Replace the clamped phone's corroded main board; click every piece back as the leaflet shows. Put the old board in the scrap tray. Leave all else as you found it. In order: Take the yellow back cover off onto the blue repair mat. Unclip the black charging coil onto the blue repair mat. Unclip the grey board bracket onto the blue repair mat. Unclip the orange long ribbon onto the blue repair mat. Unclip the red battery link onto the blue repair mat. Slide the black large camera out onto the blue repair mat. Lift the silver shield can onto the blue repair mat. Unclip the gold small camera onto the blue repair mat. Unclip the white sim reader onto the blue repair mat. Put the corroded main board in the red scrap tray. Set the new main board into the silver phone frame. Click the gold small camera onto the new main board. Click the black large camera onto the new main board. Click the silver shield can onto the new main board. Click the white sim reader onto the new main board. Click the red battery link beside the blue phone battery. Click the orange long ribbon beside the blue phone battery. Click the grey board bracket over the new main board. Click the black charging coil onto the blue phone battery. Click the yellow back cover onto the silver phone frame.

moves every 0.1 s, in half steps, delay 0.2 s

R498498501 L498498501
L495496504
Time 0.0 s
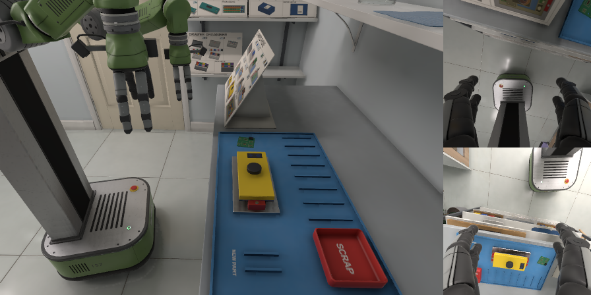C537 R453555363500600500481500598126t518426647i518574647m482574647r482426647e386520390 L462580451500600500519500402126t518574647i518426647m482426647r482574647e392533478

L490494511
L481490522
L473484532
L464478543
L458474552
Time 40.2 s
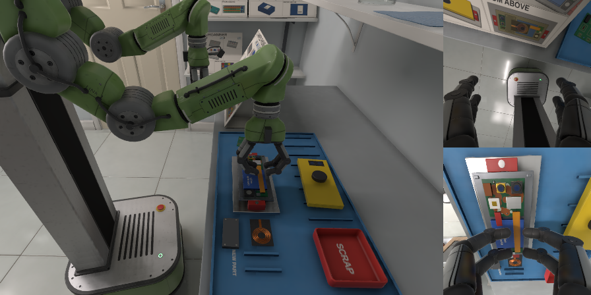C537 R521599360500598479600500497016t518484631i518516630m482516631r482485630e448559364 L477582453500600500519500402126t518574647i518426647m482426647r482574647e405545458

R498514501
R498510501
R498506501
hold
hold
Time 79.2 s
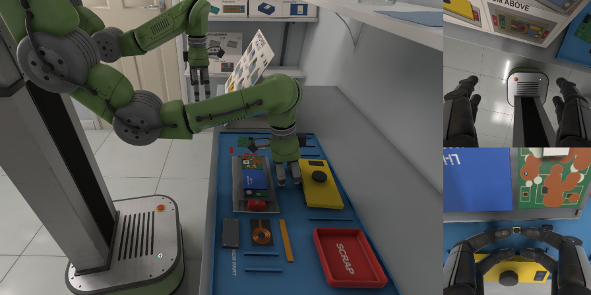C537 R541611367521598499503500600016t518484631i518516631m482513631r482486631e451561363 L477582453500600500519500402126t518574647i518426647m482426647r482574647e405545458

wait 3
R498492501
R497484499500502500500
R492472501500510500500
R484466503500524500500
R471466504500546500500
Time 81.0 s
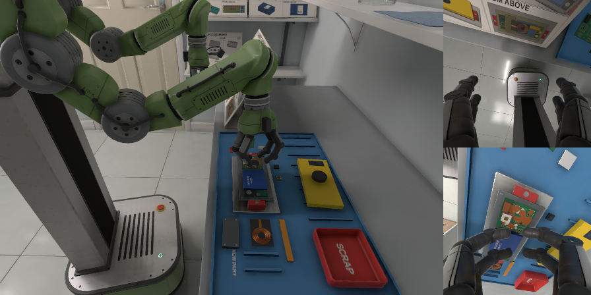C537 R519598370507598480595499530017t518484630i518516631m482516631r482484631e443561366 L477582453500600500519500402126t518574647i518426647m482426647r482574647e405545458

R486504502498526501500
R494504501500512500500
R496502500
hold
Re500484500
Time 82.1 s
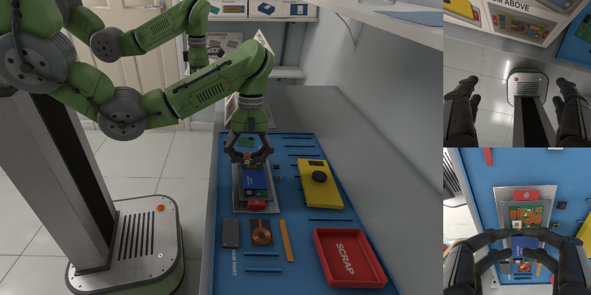C537 R513599370500598479600500497017t518484630i518516631m482516631r482484631e442560366 L477582453500600500519500402126t518574647i518426647m482426647r482574647e405545458

R500514500500502500500
R499516498
R497514499r500499500
R498510501
R498506501
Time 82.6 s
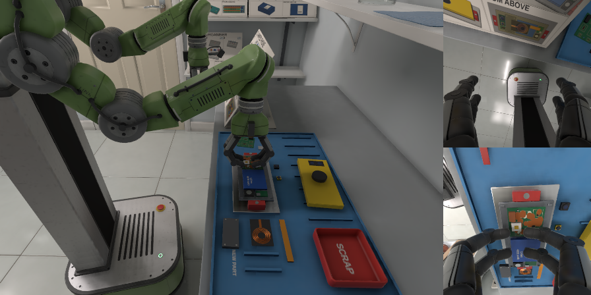C537 R513602370499598479600500496018t518483630i518517630m482517631r482483631e442561366 L477582453500600500519500402126t518574647i518426647m482426647r482574647e405545458

hold
R497502499
Re497496499
hold
hold
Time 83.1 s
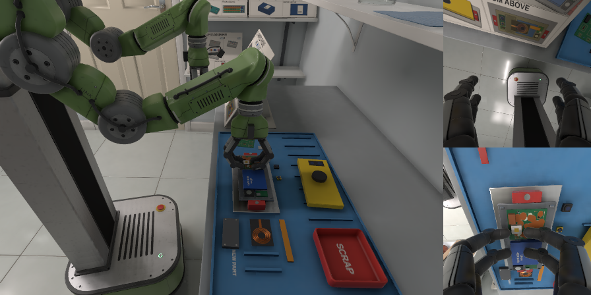C537 R513603370499598479600500496019t518483630i518517630m482517631r482483631e441562366 L477582453500600500519500402126t518574647i518426647m482426647r482574647e405545458

Rt500503500i500498500m500497500r500503500
R500498500t500505500i500495500m500495500r500505500
Rt500505500m500495500r500505500
Rt500504500i500495500m500495499r500505499
Rt500499500i500495501m500495500r500505500
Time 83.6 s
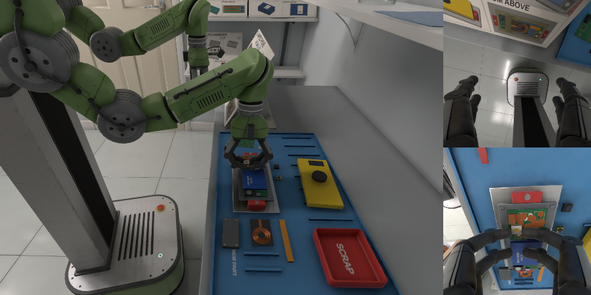C537 R513603370499598479600500496013t518486630i518515630m482514631r482486631e441561366 L477582453500600500519500402126t518574647i518426647m482426647r482574647e405545458

Ri500500501m500495500r500505500
Ri500500499m500495500r500505500
Ri500501499m500495500r500505500
Rt500503499i500495498m500497498r500503498
Rt500508496i500488494m500492494r500508494
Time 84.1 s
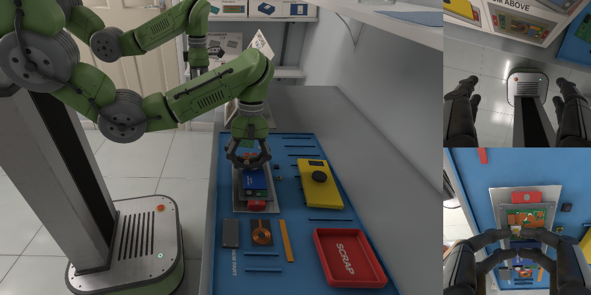C537 R514603370499598479600500496011t518485631i518513631m482508631r482493631e441561366 L477583453500600500519500402126t518574647i518426647m482426647r482574647e405545458

Rt500506500i500499500m500497500r500503500
Rt500504498i500495497m500495498r500505498
Rt500508495i500489493m500490494r500510494
Rt500511492i500482488m500484488r500516488
hold
Rt500512493i500482489m500484489r500516489
hold
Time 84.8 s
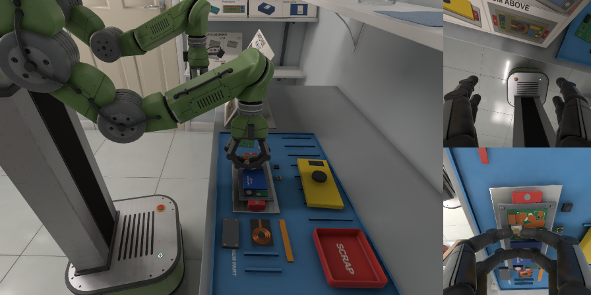C537 R513603370499598479600500496010t518487631i518513631m482506630r482494630e441561366 L477582453500600500519500402126t518574647i518426647m482426647r482574647e405545458

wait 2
R498496501
hold
R500494500
R497496499
R497494499
R497494499
R500492500
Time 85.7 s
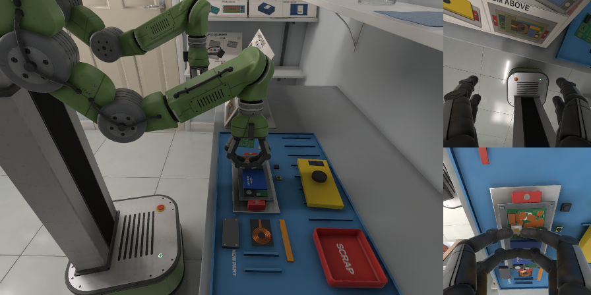C537 R513603370499598479600500496010t518487631i518513631m482506630r482494630e441561366 L477582453500600500519500402126t518574647i518426647m482426647r482574647e405545458

R500492500
R501490502
R505486506
R515484513
R532490527
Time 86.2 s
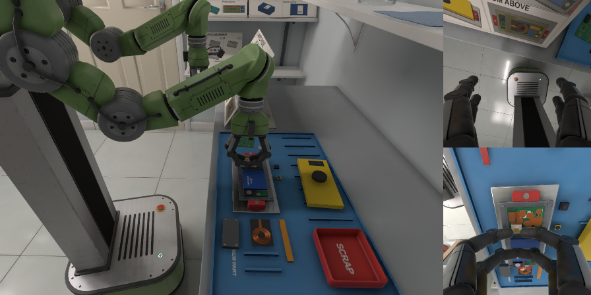C537 R514601370499598479600500496010t518487631i518513631m482506630r482494630e442560366 L477582453500600500519500402126t518574647i518426647m482426647r482574647e405545458

R549498539
R564510550
R574518557
R576524562
R574526561501498497500e568468535
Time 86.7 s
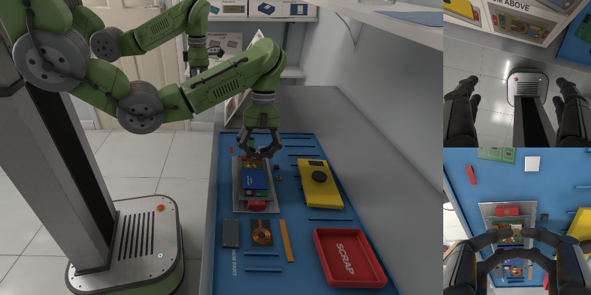C537 R523600378499598479600500496010t518487631i518513631m482506630r482494630e452558370 L477582453500600500519500402126t518574647i518426647m482426647r482574647e405545458

R563528553e558470531
R552526542
R535524528
R522518519
R508516507
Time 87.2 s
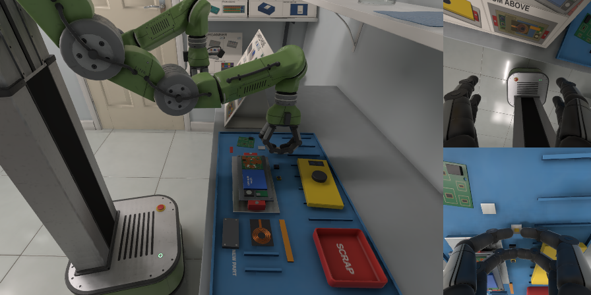C537 R540607391498598478600501497010t518487631i518513631m482506630r482494630e469551379 L477583453500600500519500402126t518574647i518426647m482426647r482574647e404545458

R503512501
R499508498
hold
hold
R498500501
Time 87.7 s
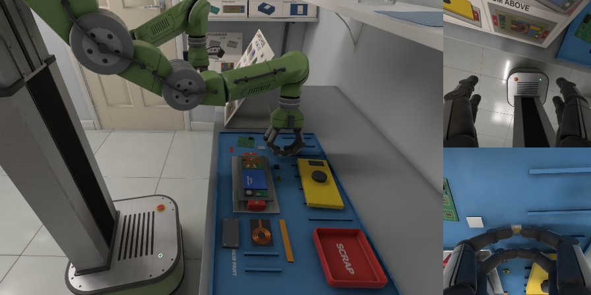C537 R544611394500598479600500497010t518487631i518513631m482506630r482494630e472549380 L477582453500600500519500402126t518574647i518426647m482426647r482574647e404545458

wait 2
Rt500509494i500486492m500487492r500513492
Rt500503498i500495498m500495498r500505498
Rt500499500i500501500m500501500r500499500
Rt500498500
Rt500497500i500503500m500502500r500498500
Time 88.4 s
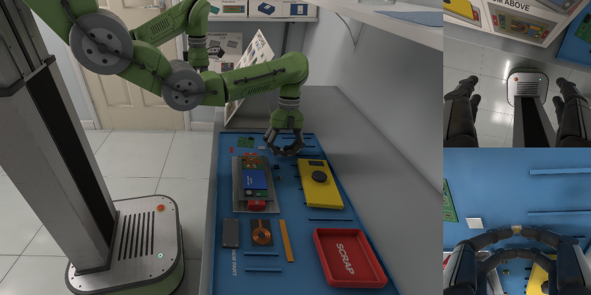C537 R544611394500598479600500497010t518487631i518513631m482506630r482494630e472549380 L477582453500600500519500402126t518574647i518426647m482426647r482574647e404545458

Rt500496500i500505500m500506500r500494500
Rt500496500i500505500m500510500r500490500
Rt500498500i500502500
Ri500500499
hold
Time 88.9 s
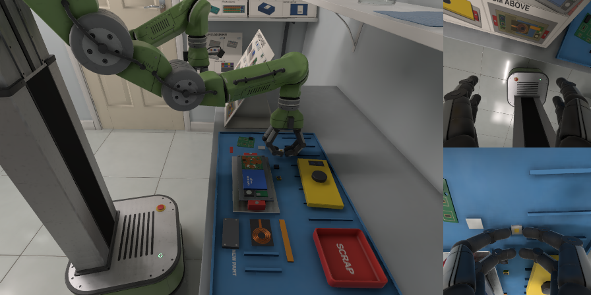C537 R544612394500598479600500497017t518484631i518516631m482510631r482490631e472549380 L477582453500600500519500402126t518574647i518426647m482426647r482574647e404545458

Rt501501499
hold
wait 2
R499492498
R497484497500498500500
R489478494500486500500
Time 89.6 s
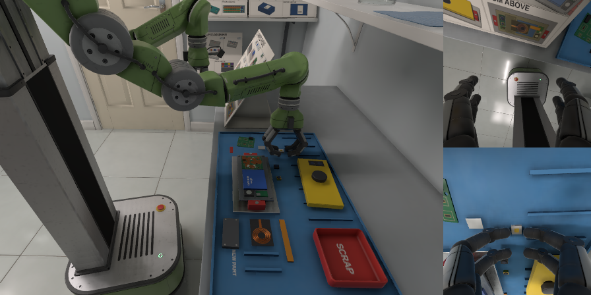C537 R544611394500598479600500497018t519483630i518517630m482517631r482483631e472549380 L477582453500600500519500402126t518574647i518426647m482426647r482574647e404545458

R480478489500470500500
R467478484500450500500
R457476478500434500500
R449476475498422501500
R445476470498416501500
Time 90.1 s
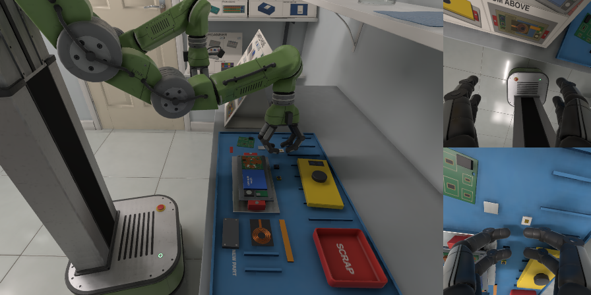C537 R540606392506598480597499523018t519483630i518517630m482517631r482483631e466553378 L477583453500600500519500402126t518574647i518426647m482426647r482574647e404545458

R445478470498412501500
R445480470499410503500
R447482469498412501500
R447484471498416501500
R456488476498428501500
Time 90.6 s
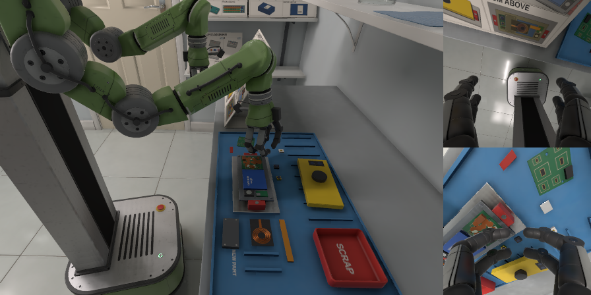C537 R527600385518598489555499584018t519483630i518517630m482517631r482483631e447560370 L477582453500600500519500402126t518574647i518426647m482426647r482574647e405545458

R465492481498442501500
R476498487498460501500
R483502492499476503500
R492504497501488502500
hold
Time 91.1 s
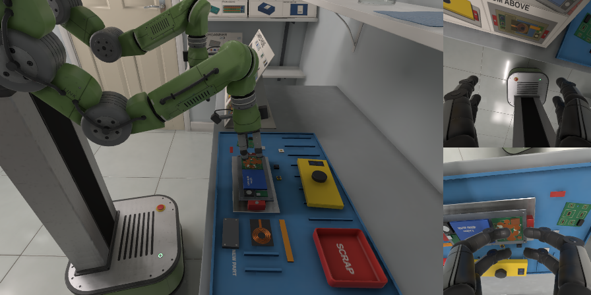C537 R518598380522598498506500600018t519483630i518517630m482517631r482483631e434562364 L477582453500600500519500402126t518574647i518426647m482426647r482574647e405545458

R497500499
hold
hold
R498506501
R498514501500502500500
R498518501
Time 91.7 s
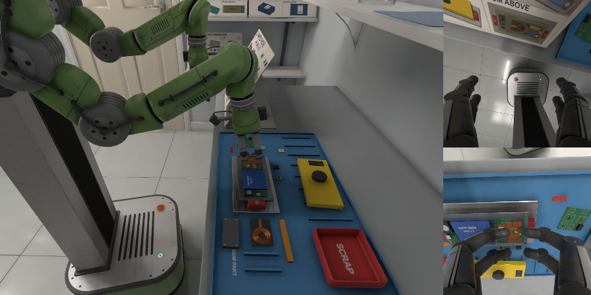C537 R517599379521598500503500600018t519483630i518517630m482517631r482483631e433562364 L477582453500600500519500402126t518574647i518426647m482426647r482574647e405545458

R498514501
R498510501
R498506501
R497504499
hold
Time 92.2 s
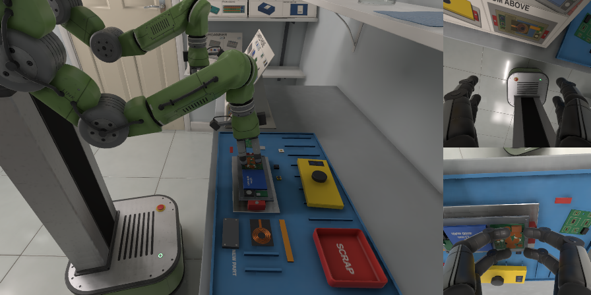C537 R517603380521598499504500600018t519483630i518517630m482517631r482483631e432563363 L477582453500600500519500402126t518574647i518426647m482426647r482574647e405545458

hold
R500498500
Rt500503500i500498500m500497500r500503500
Rt500505500i500495500m500495500r500505500
Rm500495500r500505500
Rt500503500i500495500m500495500r500505500
Rt500498500i500495500m500495500r500505500
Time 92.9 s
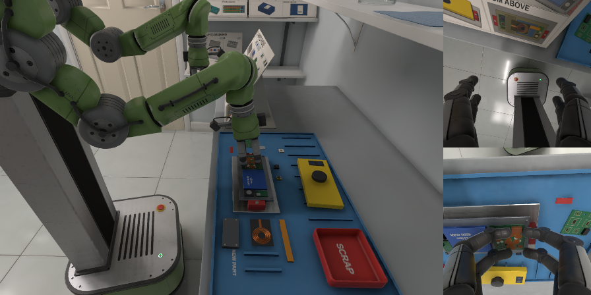C537 R517603380521598499504500600014t519485630i518516630m482515631r482485631e432563363 L477582453500600500519500402126t518574647i518426647m482426647r482574647e405545458

Ri500500499m500495500r500505500
Ri500501500m500495500r500505500
Rm500495500r500505500
Rt500503499i500496499m500498498r500502498
Rt500506498i500490496m500494496r500506496
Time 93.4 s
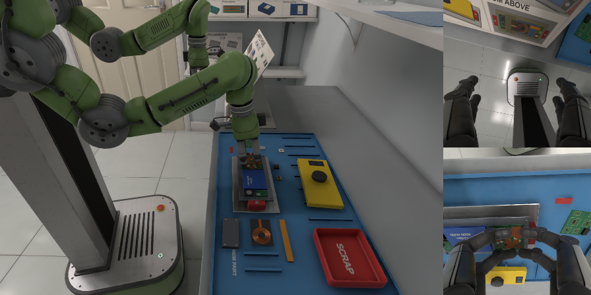C537 R517603380521598499504500600012t519485630i518513630m482508631r482492631e432563363 L477582453500600500519500402126t518574647i518426647m482426647r482574647e405545458

Rt500506501i500495500m500497500r500503500
Rt500503499i500497498m500497499r500503499
Rt500505497i500492495m500492496r500507496
Rt499508494i500487491m500488492r500512492
Rm500488492r500512492
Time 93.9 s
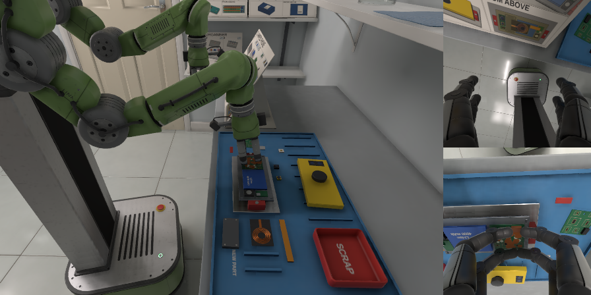C537 R517603380521598499504500600010t519487632i518513632m482507631r482494631e432563363 L477582453500600500519500402126t518574647i518426647m482426647r482574647e405545458

Rt500509494i500485491m500487492r500513492
hold
hold
R497496499t500509495
R497494499
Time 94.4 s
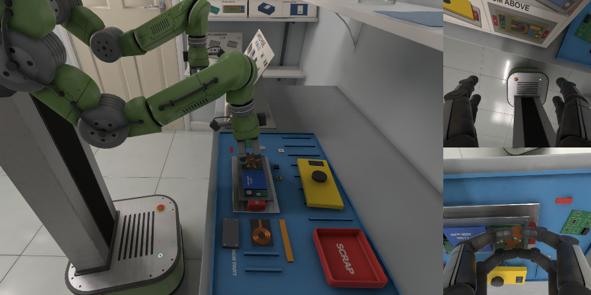C537 R517603380521598499504500600010t519487631i518513631m482506630r482494630e432563363 L477582453500600500519500402126t518574647i518426647m482426647r482574647e405545458

R497492499
R498490501
R498486501
R499482498
R504482489
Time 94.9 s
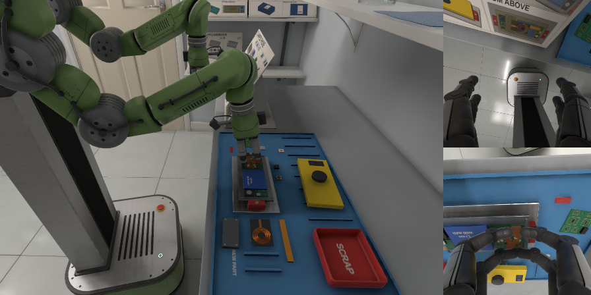C537 R517602380521598499504500600010t519486632i518512631m482506630r482494630e432563363 L477582453500600500519500402126t518574647i518426647m482426647r482574647e405545458

R512484477
R521488460t500510493i500486492
R530490445
R539492427
R545494416
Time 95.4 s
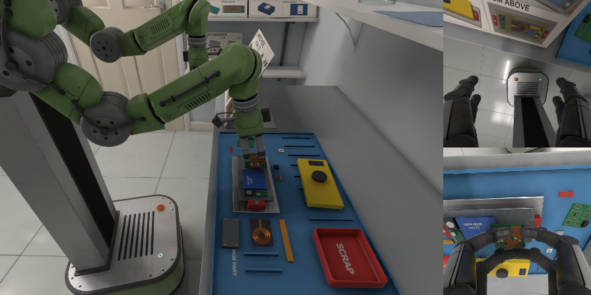C537 R519598377521598499504500600010t519486631i518512631m482506630r482494630e435562363 L477582453500600500519500402126t518574647i518426647m482426647r482574647e405545458

R549494410
R548496408497500499500
R549498410
R549498410
R549498410
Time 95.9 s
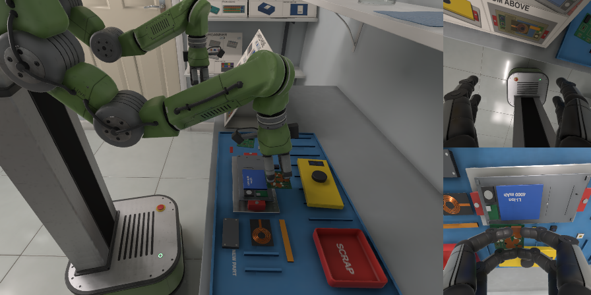C537 R531597354520598500503500600010t519487631i518512631m482506630r482494630e445559359 L477582453500600500519500402126t518574647i518426647m482426647r482574647e405545458

R549500410
R549502410
R549502410
R546504413
R544506418
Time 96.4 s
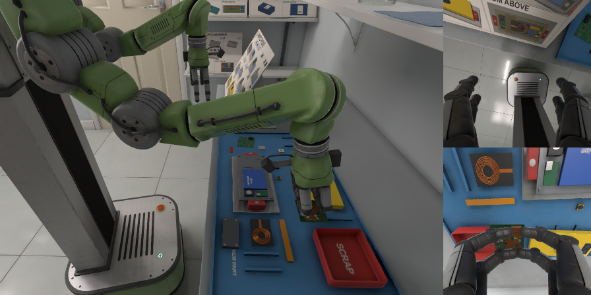C537 R543598334520598500503500600010t519487631i518512631m482506630r482494630e459554350 L477582453500600500519500402126t518574647i518426647m482426647r482574647e404545458

R538508430
R530506445
R519506465
R511506480
R503504492
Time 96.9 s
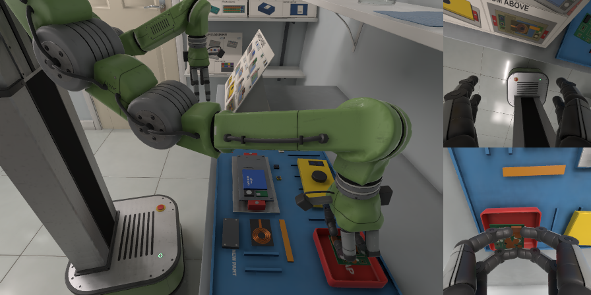C537 R555600313520598500503500600010t519487631i518512631m482506630r482494630e471546340 L477582453500600500519500402126t518574647i518426647m482426647r482574647e404545458

hold
hold
R499498503
hold
R501504502
R504510505
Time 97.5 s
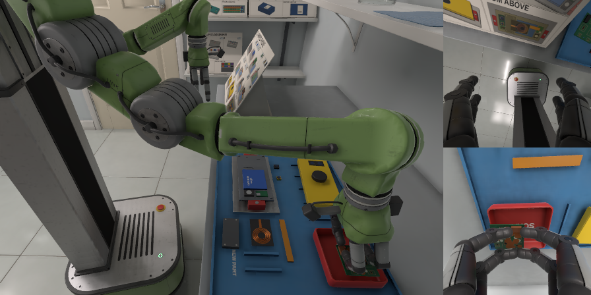C537 R557601309521598499503500600010t519487631i518512631m482506630r482494630e473545339 L477582453500600500519500402126t518574647i518426647m482426647r482574647e404545458

R505518506
R502524505
R500526504
R499522503
R499516503i500487493
